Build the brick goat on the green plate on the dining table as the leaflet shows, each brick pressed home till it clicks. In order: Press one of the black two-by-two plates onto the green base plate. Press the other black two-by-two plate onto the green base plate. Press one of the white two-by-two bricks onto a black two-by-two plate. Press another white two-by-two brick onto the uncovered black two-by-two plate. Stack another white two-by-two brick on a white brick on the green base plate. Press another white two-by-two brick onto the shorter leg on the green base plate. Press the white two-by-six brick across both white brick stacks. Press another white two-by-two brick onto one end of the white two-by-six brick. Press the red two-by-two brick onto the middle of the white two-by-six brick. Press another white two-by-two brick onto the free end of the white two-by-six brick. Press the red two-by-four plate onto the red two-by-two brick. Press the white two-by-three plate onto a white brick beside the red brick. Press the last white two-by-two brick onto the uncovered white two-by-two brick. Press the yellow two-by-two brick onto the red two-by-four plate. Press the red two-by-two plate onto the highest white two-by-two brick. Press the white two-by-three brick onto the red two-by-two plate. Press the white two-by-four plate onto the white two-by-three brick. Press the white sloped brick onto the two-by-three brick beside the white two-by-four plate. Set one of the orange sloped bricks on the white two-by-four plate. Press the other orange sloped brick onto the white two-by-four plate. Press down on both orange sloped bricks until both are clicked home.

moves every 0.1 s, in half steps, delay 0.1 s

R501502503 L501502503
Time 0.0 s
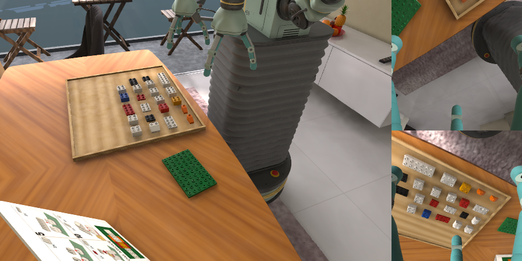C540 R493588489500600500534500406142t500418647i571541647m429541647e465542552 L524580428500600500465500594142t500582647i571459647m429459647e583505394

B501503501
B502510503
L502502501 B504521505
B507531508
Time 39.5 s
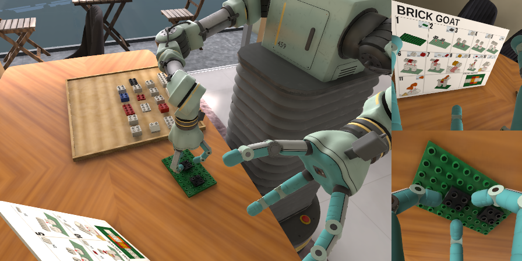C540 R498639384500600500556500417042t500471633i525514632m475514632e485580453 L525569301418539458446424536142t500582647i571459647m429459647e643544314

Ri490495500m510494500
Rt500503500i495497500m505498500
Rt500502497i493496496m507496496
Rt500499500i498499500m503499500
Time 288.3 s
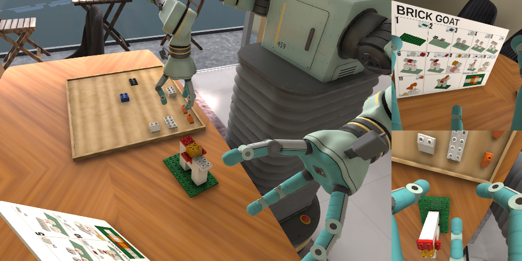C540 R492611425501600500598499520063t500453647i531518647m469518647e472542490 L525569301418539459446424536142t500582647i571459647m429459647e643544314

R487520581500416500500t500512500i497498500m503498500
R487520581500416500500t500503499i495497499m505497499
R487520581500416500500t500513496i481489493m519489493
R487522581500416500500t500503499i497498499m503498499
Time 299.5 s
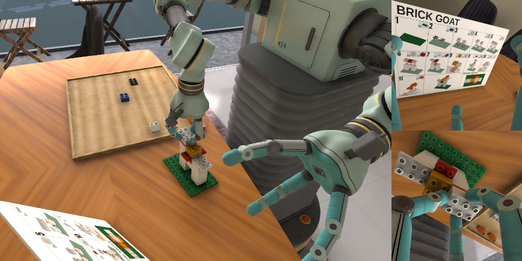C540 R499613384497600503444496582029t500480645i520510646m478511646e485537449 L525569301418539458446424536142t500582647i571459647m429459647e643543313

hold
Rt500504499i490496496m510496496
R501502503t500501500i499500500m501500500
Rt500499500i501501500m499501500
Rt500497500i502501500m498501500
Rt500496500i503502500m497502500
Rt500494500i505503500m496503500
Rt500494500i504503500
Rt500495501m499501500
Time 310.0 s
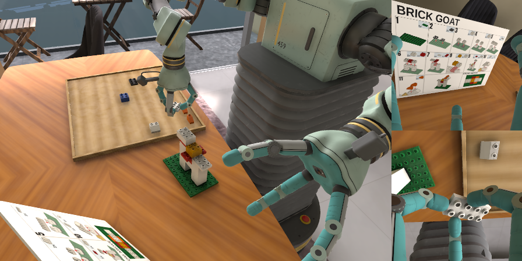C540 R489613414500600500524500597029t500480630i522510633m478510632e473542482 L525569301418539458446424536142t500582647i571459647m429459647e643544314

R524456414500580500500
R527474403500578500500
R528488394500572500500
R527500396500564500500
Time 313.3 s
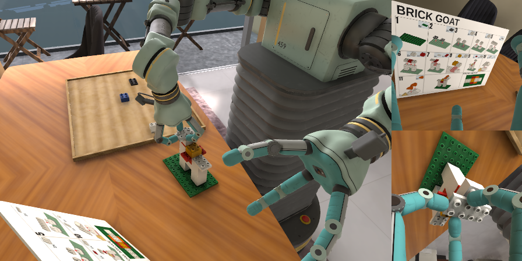C540 R495612382522596517580473554030t500480630i523510633m478510632e488547442 L525569301418539458446424536142t500582647i571459647m429459647e643544313

Rt500494501i503503500m497503500
Rt500495502i502503500m498503500
Rt500496502i500503500m500503500
hold
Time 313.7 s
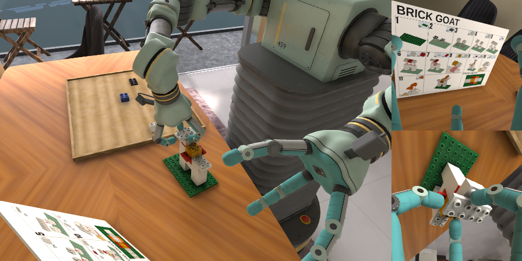C540 R496612382522596517580473554040t500473631i526513633m475513632e488547442 L525569301418539458446424536142t500582647i571459647m429459647e643544313

Rt500498501
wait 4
R501498503
R503486503499500502500
R506478507494500508500
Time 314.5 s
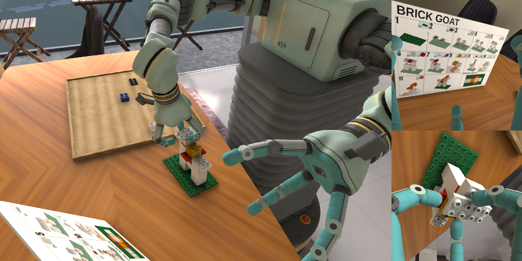C540 R495612382521596517580473554042t500471633i525514633m475514632e488547442 L525569301418539458446424536142t500582647i571459647m429459647e643544313

R512474512484500522500
R521480518475500533500
R525486522472500534500
R524492519476498527500
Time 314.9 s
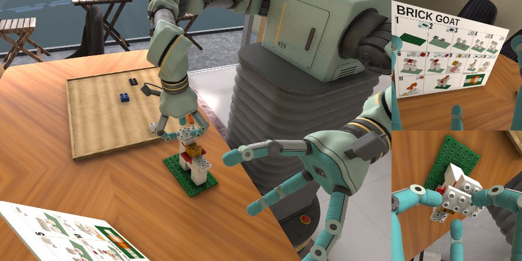C540 R497608383510599509582487555042t500471633i525514633m475514632e485544447 L525569301418539459446424536142t500582647i571459647m429459647e643544313

R518498514485500515500
R510500507492500508500
hold
hold
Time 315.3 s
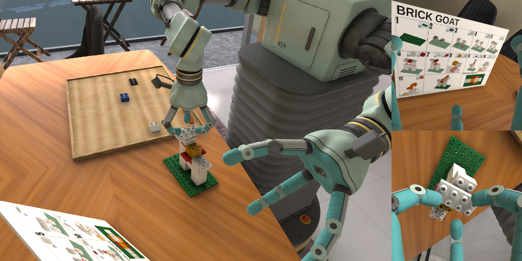C540 R499607384500600500583500556042t500471633i525514633m475514632e482542452 L525569301418539458446424536142t500582647i571459647m429459647e643544313

hold
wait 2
Rt500508500i494497500m505497501
Rt500513500i489494500m510495501
Rm510494500
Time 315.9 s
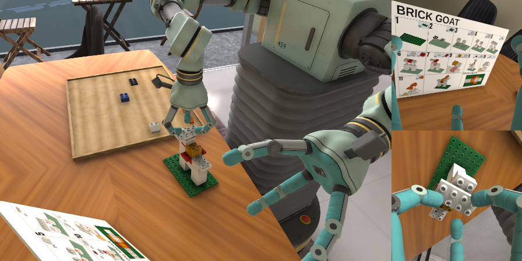C540 R499607384500600500583500556040t500472633i525514633m476514632e482542453 L525569301418539458446424536142t500582647i571459647m429459647e643544313

Rt500506500
Rt500501498i494497496m506497496
Rt500497500i498499500m502499500
Rt500502500i498499500m502499500
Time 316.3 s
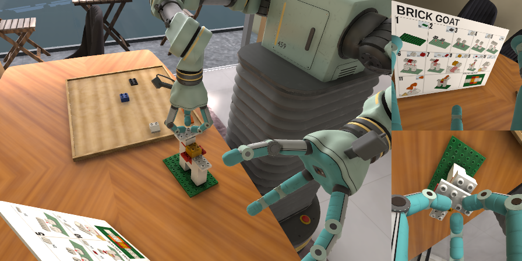C540 R499607384500600500583500556016t500483632i513508631m486508631e482542453 L525569301418539458446424536142t500582647i571459647m429459647e643544313

Rt500501500i500500501m500500501
Rt500508495i490494493m510494493
Rt500501500i499500500m501500500
Rt500504498i495497497m505497497
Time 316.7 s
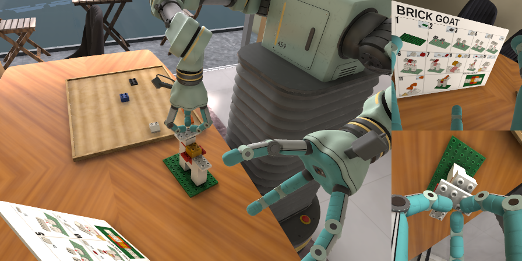C540 R499607384500600500583500556007t500487630i509505629m491505629e482542453 L525569301418539458446424536142t500582647i571459647m429459647e643544313

Rt500498503i504503504m496502504
R501504503t500499502i503502503
R500512504
R500520504m498501501
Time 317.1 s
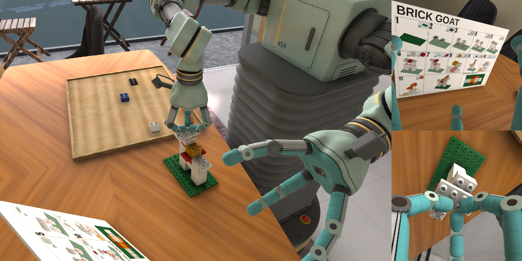C540 R499608384500600500583500556010t500486632i511507632m489506632e482542453 L525569301418539458446424536142t500582647i571459647m429459647e643544313

R500524504
R501524503
R501520503
R501522503
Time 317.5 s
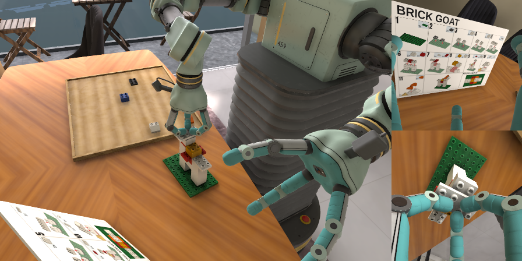C540 R499610385500600500583500556011t500486632i511507632m488507632e482544453 L525569301418539458446424536142t500582647i571459647m429459647e643544313

Ri501500501
R501514503m499501502
R500510504t500499502
R500504504i502501502
R500496504
R501484503i502501502
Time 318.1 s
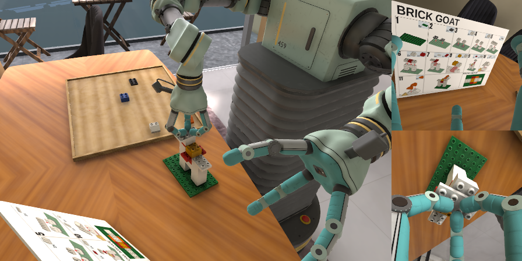C540 R499611385500600500583500556010t500487632i511507631m488507632e482544452 L525569301418539458446424536142t500582647i571459647m429459647e643543313

R501464503t500498502i502501502m498501502
R503450503t500499501i501500501m499500501
R503460503t500500499i500499500m500500499
Ri499499499
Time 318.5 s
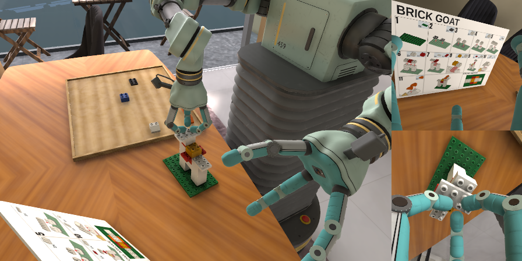C540 R499606384500600500583500556014t500485634i513508633m487507634e482541453 L525569301418539459446424536142t500582647i571459647m429459647e643544313

hold
hold
hold
hold
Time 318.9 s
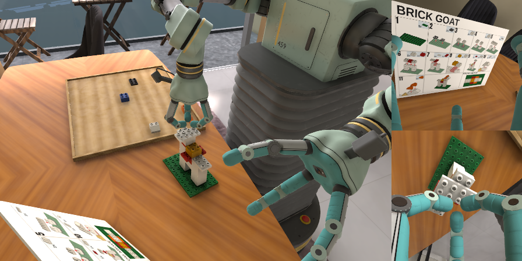C540 R499604385500600500583500556012t500486632i512507633m488507632e482539453 L525569301418539458446424536142t500582647i571459647m429459647e643544313

Rt500495505i504503505m496503505
Rt500476514i520512514m480512514
Rt500456517i537522517m463521517
Rt500446510i548528510m452527510
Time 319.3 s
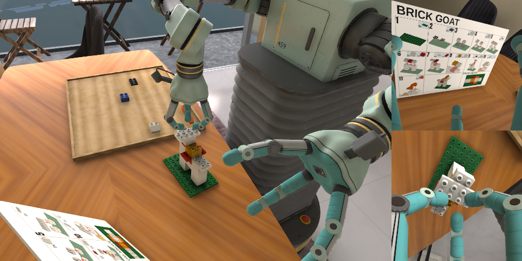C540 R499603385500600500583500556037t500473642i522513642m478513642e482539453 L525569301418539458446424536142t500582647i571459647m429459647e643544313

Rt500458501i542524501m458524501
Rt500473496
hold
hold
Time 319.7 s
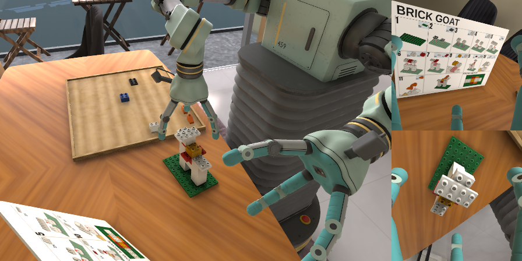C540 R499603385500600500583500556142t500421647i569540648m431540647e482539453 L525569301418539458446424536142t500582647i571459647m429459647e643544313

R499490508500504500500t500502500i499500499m501499499
R494482513500510500500t500516500i491495499m509495499
R485476526500520500500t500515501i490495500m510494500
R477478538500530500500t500511500i491495500m510494500
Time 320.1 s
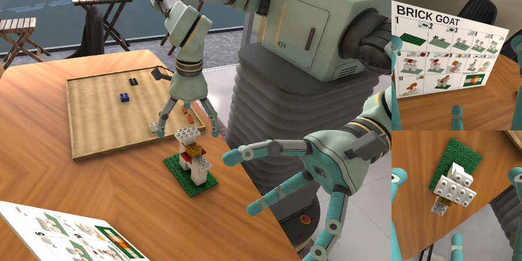C540 R499602385500600500584500554132t500428647i565538647m435537647e482538454 L525569301418539458446424536142t500582647i571459647m429459647e643544313

R466484553500540500500t500505500i491494500m510494500
R461492560500548500500i491494500m510494500
R458498563500554500500t500503500i491494500m510494500
R461502561500558500500t500505500i490495500m510494500
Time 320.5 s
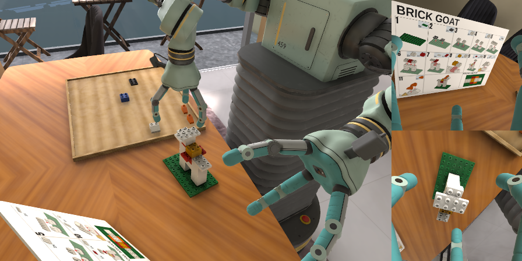C540 R493599393500600500594500534109t500436647i554531647m447530647e479537461 L525569301418539459446424536142t500582647i571459647m429459647e643544313

R462506558500558500500t500507500i490495500m511494500
R465510557500558500500t500508500i490495500m510494500
R467518551500558500500t500508500i490494500m511494500
R471526548500558500500t500508500i490494500m511494500
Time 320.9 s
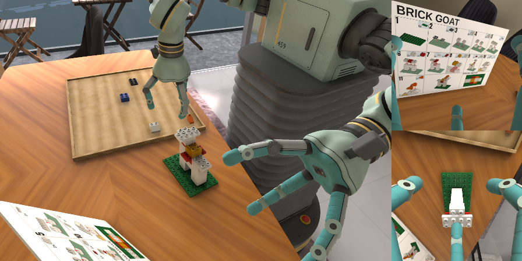C540 R488600401500600500600500506089t500443647i544526647m458524647e475539471 L525569301418539459446424536142t500582647i571459647m429459647e643544314

R472534545500558500500t500508500i490494500m511494500
R473538543500558500500t500508500i489494500m510494500
R474538541500560500500t500511500i494496500m505497500
R476538542500558500500t500512500i495497500m504498500
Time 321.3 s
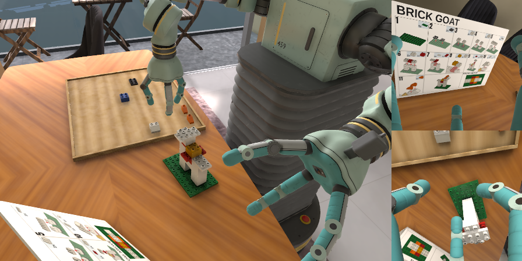C540 R482605409500600500595500470061t500454647i531518647m471517647e473543478 L525569301418539459446424536142t500582647i571459647m429459647e643544313

R476538542500558500500t500513500i497498500
R475540544500558500500t500504498i493496498m506497498
R472542545500558500500t500514495i480489492m518489492
R471544546502558501500t500504499i496498499m504498499
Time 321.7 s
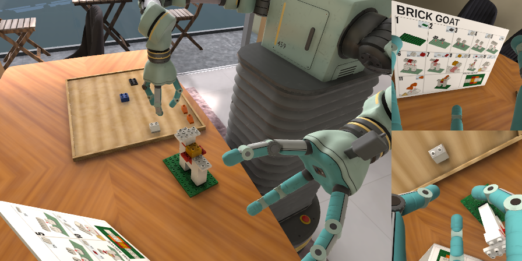C540 R478611415500600500581499441045t500466646i525515646m475514646e472549485 L525569301418539458446424536142t500582647i571459647m429459647e643544314

R469546548502558501500t500512497i489494496m510494496
R469548548500558500500t500497503i510506504m490506504
R469550548500554500500i509505503
R472550545500546500500
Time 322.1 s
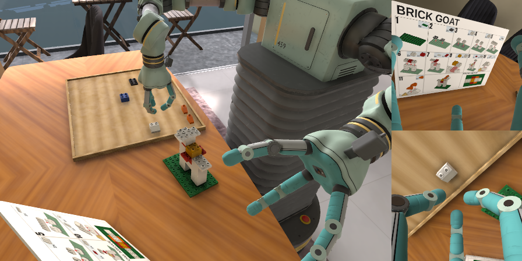C540 R473618422500600500557500418031t500474645i519511645m481511644e471555492 L525569301418539459446424536142t500582647i571459647m429459647e643544314

R477546538500536500500
R483542530500528500500t500499500
R489536521
R494530515
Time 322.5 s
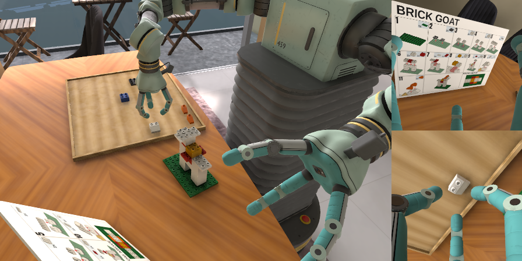C540 R469625428501600500540500408044t500470647i526515647m474515646e471561498 L525569301418539458446424536142t500582647i571459647m429459647e643544314

hold
hold
hold
hold
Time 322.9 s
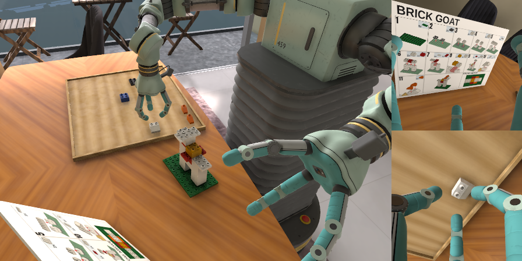C540 R469628429501600500538500407044t500469647i526515647m474515646e471563499 L525569301418539458446424536142t500582647i571459647m429459647e643544314

R501520503499502502500
R501536503499504502500
R501552503
R500554500
R502546501
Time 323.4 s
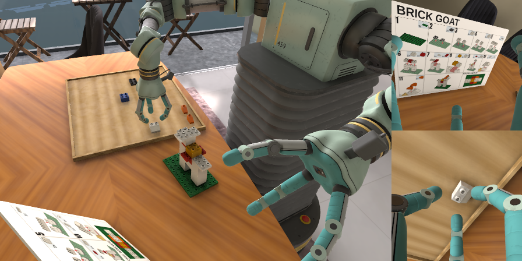C540 R469632429500600500536500407044t500469647i526515647m474515646e472566499 L525569301418539458446424536142t500582647i571459647m429459647e643544314

R501536503
hold
R501512503
hold
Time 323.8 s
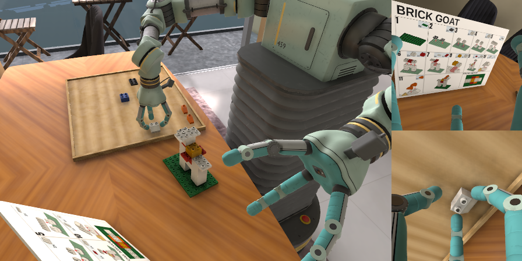C540 R469638429500600500536500407044t500469647i526515647m474515646e472570499 L525569301418539458446424536142t500582647i571459647m429459647e643544314

hold
hold
Rt500505500i496498500m503498500
Ri496497500m504498500
Rt500505500i496497500
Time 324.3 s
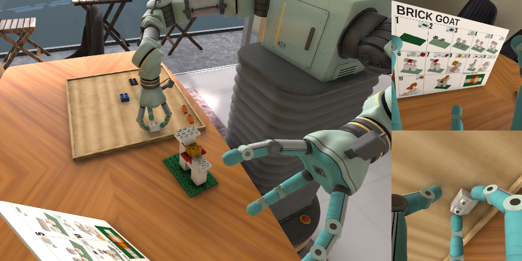C540 R469639429500600500536500407043t500470647i526515647m474515646e472570499 L525569301418539458446424536142t500582647i571459647m429459647e643544314

Rt500505500i496497500m504498500
Rt500505500i498499500m501499500
Rt500505500i499500500m499500500
Rt500505500
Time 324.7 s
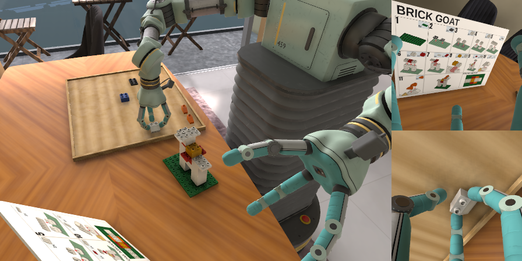C540 R469639429500600500536500407034t500477647i523512647m477513647e472570499 L525569301418539458446424536142t500582647i571459647m429459647e643544314

Rt500505500m500501500
Rt500505500
Rt500505500
Rt500505500
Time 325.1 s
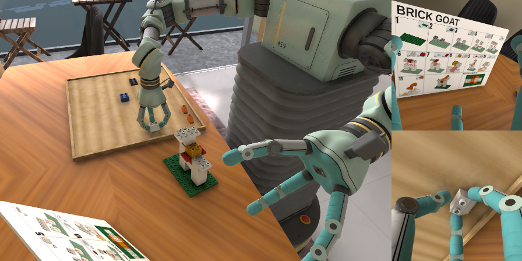C540 R469639429500600500536500407031t500483647i523513647m476513647e472570499 L525569301418539458446424536142t500582647i571459647m429459647e643544314

Rt500505500
Rt500505500
Rt500505500
Rt500506500
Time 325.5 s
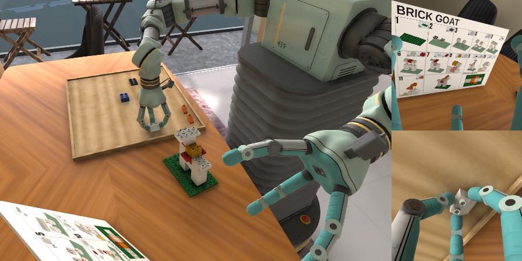C540 R469639429500600500536500407027t500489647i523513647m476514647e472570499 L525569301418539458446424536142t500582647i571459647m429459647e643544314

Rt500501499i498499499m501499499
Rt500503498i493496498m506496498
Rt500505496i489494495m510494496
Ri490495496
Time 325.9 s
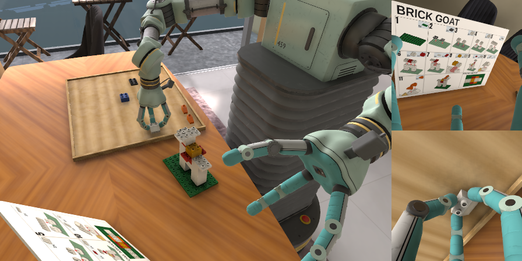C540 R469639429500600500536500407024t500492647i522513647m476514647e472570499 L525569301418539458446424536142t500582647i571459647m429459647e643544314

Rm509496497
hold
Rt500504498
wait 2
R501484503
R502464501500498500500
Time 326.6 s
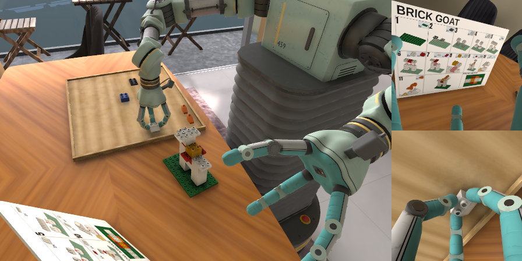C540 R469639429500600500536500407021t500493646i521511646m477512646e472570499 L525569301418539458446424536142t500582647i571459647m429459647e643544314

R505442493500482500500
R513432486500464500500
R517432477500444500500i491497497m510497497
R523440473500430500500
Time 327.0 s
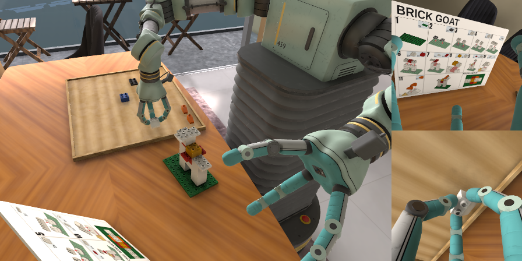C540 R469631428500600500543500410021t500493646i521511646m477512646e472565498 L525569301418539458446424536142t500582647i571459647m429459647e643544314

R522448470498422499500
R523456471498418499500
R522462470498416499500
R522464470498416499500
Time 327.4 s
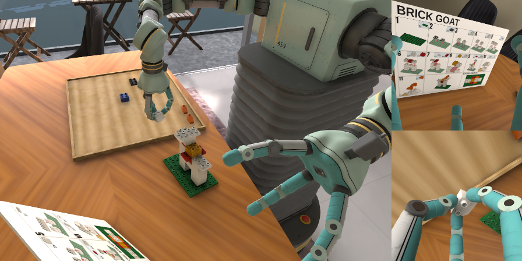C540 R473622423500600499575500434021t500493646i521511646m478513646e471557494 L525569301418539458446424536142t500582647i571459647m429459647e643544314

R521468472501416498500
R520468474501416498500
R520470474501416498500
R519470476498416499500
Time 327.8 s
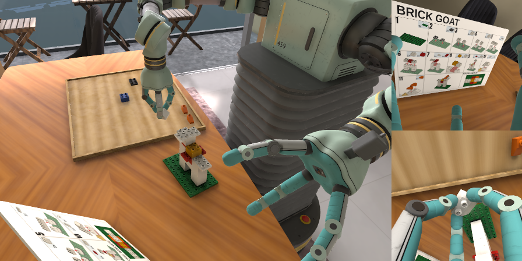C540 R476616418501600500597499475021t500493646i521511646m478513646e471551488 L525569301418539458446424536142t500582647i571459647m429459647e643544314

R519472476498416499500
R519472476498416499500
R517472475501416498500
R519472476501418498500
